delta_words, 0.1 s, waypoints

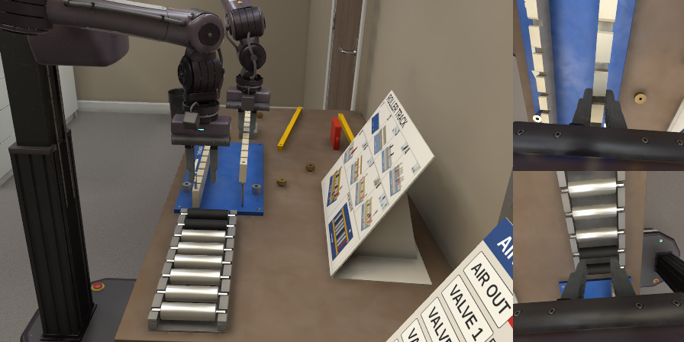R -96 428 908, 0 100 0, -100 0 1, 32. L -14 461 1242, -4 100 -1, 100 4 -1, 16. Base. Camera 573, 1 42 91, 100 -3 0

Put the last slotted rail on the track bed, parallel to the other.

R away 1 tipaway 0 L right 0 tipaway 0 close 16 B501500500
